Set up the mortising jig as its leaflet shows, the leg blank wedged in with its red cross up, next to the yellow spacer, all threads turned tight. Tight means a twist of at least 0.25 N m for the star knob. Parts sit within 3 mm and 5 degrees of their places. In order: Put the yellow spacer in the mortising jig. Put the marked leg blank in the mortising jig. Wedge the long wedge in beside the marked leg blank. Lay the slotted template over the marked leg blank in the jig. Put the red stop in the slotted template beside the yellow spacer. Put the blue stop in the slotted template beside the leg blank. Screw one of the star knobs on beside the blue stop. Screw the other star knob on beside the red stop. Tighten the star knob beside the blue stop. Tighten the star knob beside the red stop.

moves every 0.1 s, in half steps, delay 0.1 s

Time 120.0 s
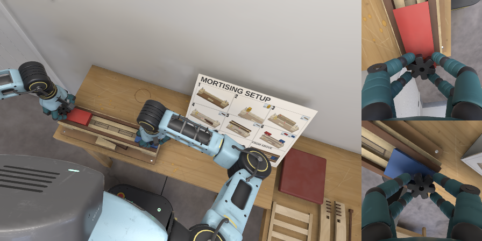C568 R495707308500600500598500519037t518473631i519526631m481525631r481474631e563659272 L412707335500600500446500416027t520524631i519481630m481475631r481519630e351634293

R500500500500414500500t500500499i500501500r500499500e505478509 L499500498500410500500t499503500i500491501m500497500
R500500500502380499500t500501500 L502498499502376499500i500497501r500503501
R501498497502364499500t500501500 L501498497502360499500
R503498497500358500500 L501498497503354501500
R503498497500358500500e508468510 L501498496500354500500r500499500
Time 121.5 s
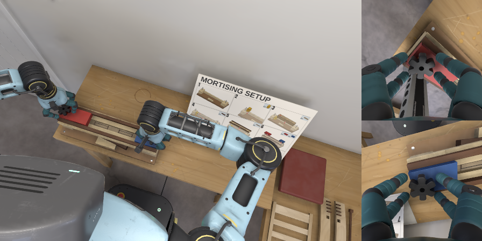C568 R495707308500600500409500541044t518470631i519530631m481530631r481470631e565646276 L412706335500600500588500547043t518530631i519470631m481470631r481530631e351634293

R501498497500360500500t500506500i500494500m500494500r500506500 L501498497502356499500t500495500i500506500m500505500r500494500
R501498497502370499500t500512500i500488500m500488500r500512500 L501498497502368499500t500489500i500512500m500511500r500488500
R501500497502390499500t500506500i500494500m500494500r500506500 L501498497500386500500t500489500m500511500e501496508
R501498497501426497500t500504499i500492498m500493498r500508498 L501498497500424500500t500499500i500503499m500503500r500497499
R501500497499462498500t500507497i500486495m500486495r500515495 L501498496500460500500t500495498i500511496m500508497r500491496
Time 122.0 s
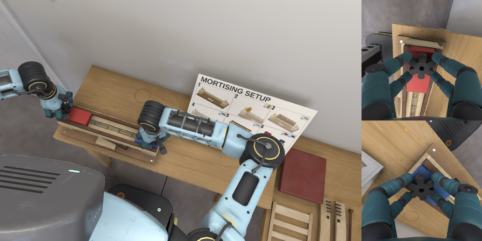C568 R495707308499600501414500449028t518479631i519523632m481523631r481476632e565642277 L412706335500600501510499600030t519523631i519477632m481477631r481522631e351634293

R501500497500486500500t500511495i500480492m500480492r500521492 Lt500489495i500520491m500517493r500482492
R501498497t500510496i500482493m500482493 Lt500491497i500515495m500512496r500485495
Ri500482493m500484494r500521492 Li500516495m500512496r500485495
Rt500507497i500479491r500523491 L501496497i500514495m500509497r500486495
R501498497500512500500t500503499i500485494m500494498r500517494 L501496497500516500500
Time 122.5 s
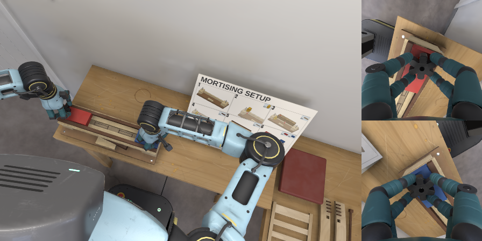C568 R495707308500600500424500435020t519484628i519520630m481515628r481478631e565641278 L412707335500600500492500600025t519520630i519479630m481482629r481521630e351633293

R501498497500532500500t500502500i500487495m500496499r500516495 L501496497500546500500
R501498497500556500500i500486495 L501498497500580500500
R501498497500576500500 L501498497500610500500
R501498497500588500500t500503499 L501498497500626500500t499493497i500517494m500511496r500484494
R501498497500592500500t500504499i500484494m500493498r500517494e499508498 L501498497500636500500t499491497i500519493m500514495r500482493
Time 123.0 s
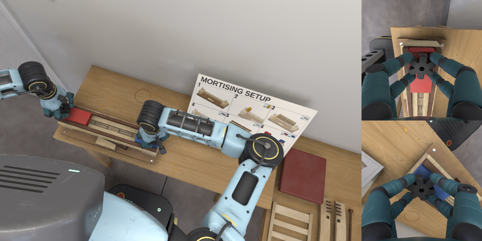C568 R495707308500600500407500463021t519484629i519520630m481516629r481478631e565642277 L412707335500600500537500593025t519520630i519478630m481482629r481521630e351633293

R501498497500594500500t500505498i500482493m500491497r500519493 L501498497501638502500t499490497i500521492m500516494r500479492
R503498497501594502500t500507497i500479491m500489495r500522491 L501496497500638500500
R503498497501594502500i500478491m500488495r500523491 L501496497500638500500
R503498497500594500500t500507497i500479491 L501496497500638500500m500512495
R503498497500594500500 L501496497500638500500
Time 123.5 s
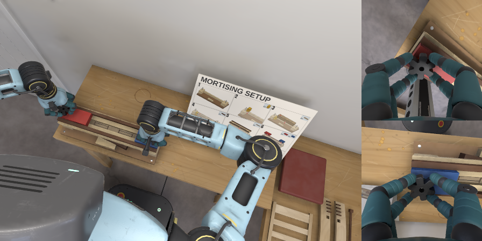C568 R495707308500600500404500528020t519485628i519520630m481515629r481478630e565645277 L412707335500600500598500521024t519519629i519478630m481485628r481521630e351633293

R503498497500596500500e499510498 L501496497500638500500
R503498495502596499500 L501496497500638500500
R503498495500594500500 L501496497500638500500t500493497i500518493m500509496r500483494
R503498497500584500500t500506498 L504496499500624500500t500496499i500514495m500505498r500487496
R503498497500566500500 L504496499500598500500t499494498i500517494m500507497r500484495
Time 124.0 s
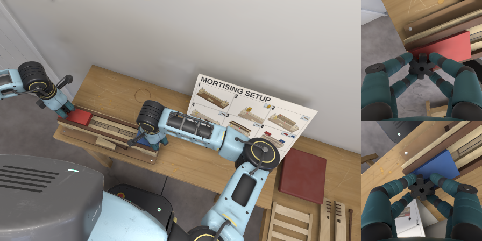C568 R495707308500600500443500582020t519485628i519520630m481515629r481479630e565648276 L412707335500600500572500430024t520519629i519478630m481486628r481521630e351634293

R503498495500542500500 L504496499500564500500t499493498i500520493m500510496r500482494
Lt499491497i500522492m500512495r500479492
hold
R503498495500502500500
Lr500480492
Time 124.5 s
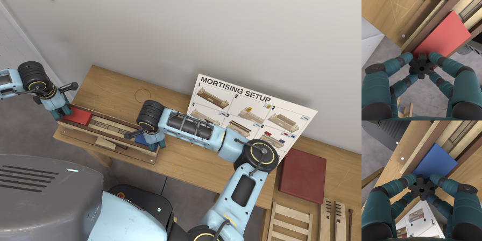C568 R495707308500600500465500594020t519485628i519521630m481515629r481479630e565650275 L412707335500600500543500410024t520518629i519478630m481487628r481521630e351634293

hold
R503498497500504500500
R503498497500526500500
R503498497500552500500
R503498495501576502500
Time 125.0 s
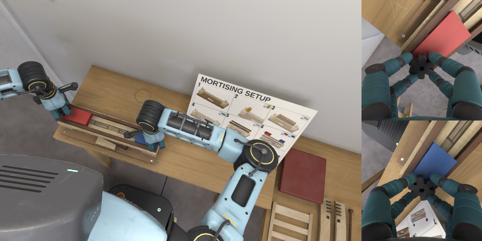C568 R495707308500600500472500596020t519485628i519521630m481515629r481479630e565650275 L412707335500600500543500410024t520518629i519478630m481487628r481520630e351634293

R503498495501592502500e499510496
R503498495500600500500
R503498495500602500500
R503498495500602500500
R503498495500602500500
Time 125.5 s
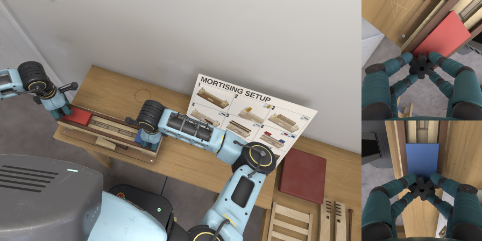C568 R495707308500600500536500593020t519485628i519521630m481516629r481479630e564652274 L412707335500600500543500410024t520518629i519478630m481487628r481521630e351634293

R503498495500604500500
R503498495500602500500
R503498497500500500500 L503498497500500500500
hold
Rr500521491
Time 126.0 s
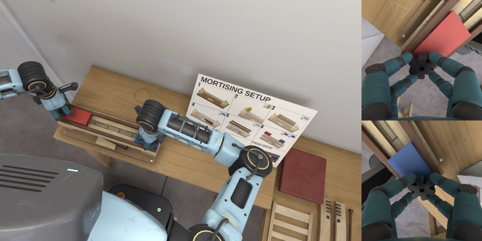C568 R495707308500600500574500567020t519485628i519521630m481515629r481479630e563657273 L412707335500600500544500410024t520518629i519478630m481487628r481520630e351634293

Rm500490496r500522491
hold
L501498497500500500500
hold
hold
hold
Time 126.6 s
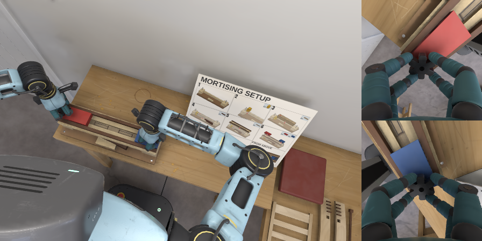C568 R495707308500600500567500574019t520486628i519521630m481513628r481479630e564656273 L412707335500600500544500410024t520518629i519478630m481487628r481520630e350634292

hold
Rt499503499i500487496m500495499r500513496 Lt499493497i500520492m500509496r500482493
Rt500501500i500499500m500499500r500501500 Lt499500500i500509497m500499500r500492498
Rt500498500i500502500m500502500r500498500 Lt499510501i500496500m500487502r500506500
Rt500496500i500503500m500504500r500496500 Lt499513502i500490501m500482503r500511501
Rt499488501i500509500m500512501r500491500 Lt499514502i500490501m500480503r500512501
Rt499482502i500511500m500518502r500489500 Lt499508501i500491501m500482502
Rt499481502i500509500m500522502r500494500 Lt499502500i500497500m500493500r500503500
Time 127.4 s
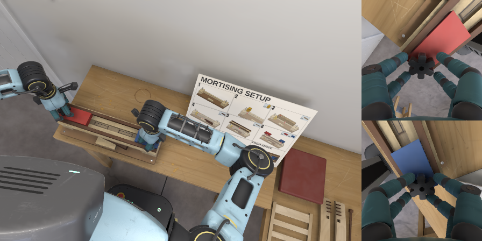C568 R495707308500600500567500574033t520479629i519528631m481517629r481472631e563656273 L412707335500600500544500410047t519532631i519469631m481470631r481531631e350634292

R500500500t499488501i500503500m500520501 Lm500499500
Rt499498501i500499500m500507501 Lm500503500
Rt499503500m500499500 Li500501500
Rt500504500m500495500
Rt500502500m500496500
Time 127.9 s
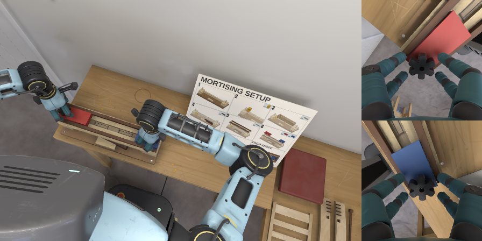C568 R495707308500600500566500575050t518467631i519532631m481535631r481468631e563656274 L412707335500600500544500410049t519533631i519468631m481467631r481532631e350634292

R501492497t500488500i500512500m500510500r500488500 L501490497t500511500i500489500m500489500r500511500
R501478497t500484500i500516500m500515500r500484500 L501474497500502500500t500515500i500484500m500484500r500516500
R500456494t500487500 L498452494t500513500
R501432485 L487428487
R499414471m500503500e510460511 L470412478
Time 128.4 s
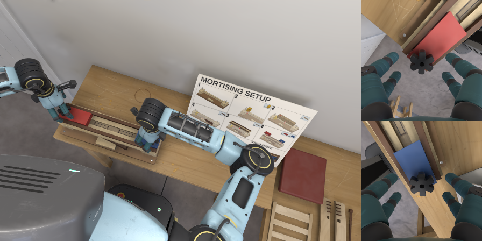C568 R495703308500600500566500575077t519453631i519546631m481546631r481454631e563655274 L411702334500600500543500410076t519547631i519454631m481454631r481546631e350633292

R498408454e514444512 L452408467
R497412440500500500500e518434511 L439414461
R497422434e519434506 L431424457
R499436437e514448504 L436438460
R500452448e509456503 L447454467499500503500
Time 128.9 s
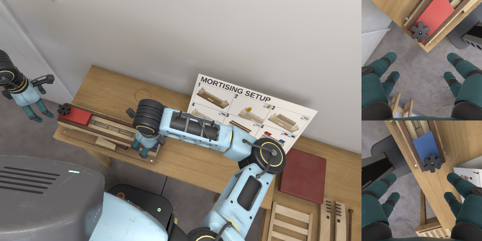C568 R494685298500600501566499575079t519452631i519548631m481548631r481452631e567644276 L401685328501600500543500410079t519548631i519452631m481452631r481548631e345625278

R501468464e507468502 L465470476
R501484479e504480501 L481484485
hold
hold
hold
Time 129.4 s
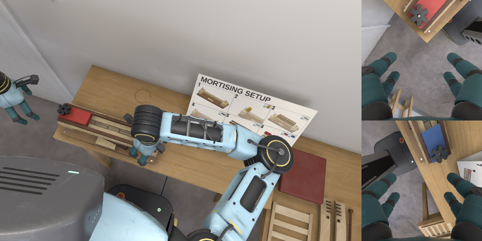C568 R494680292500600500566500575079t519452631i519548631m481548631r481452631e568638276 L395680324500600500543500410079t519548631i519452631m481452631r481548631e343621268

L501498497
hold
hold
hold
R501500497
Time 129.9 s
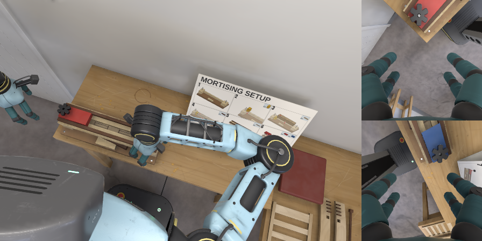C568 R494680292500600500566500575079t519452631i519548631m481548631r481452631e568638276 L395680324500600500543500410079t519548631i519452631m481452631r481548631e343621268

hold
hold
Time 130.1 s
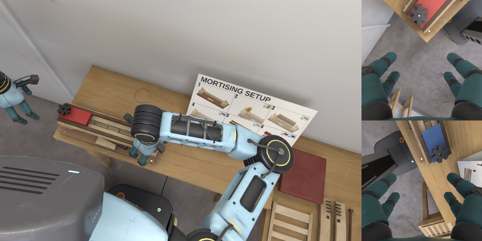C568 R494680292500600500566500575079t519452631i519548631m481548631r481452631e568638276 L395680324500600500543500410079t519548631i519452631m481452631r481548631e343621268

R501500497
hold
hold
hold
hold
R501500497
done
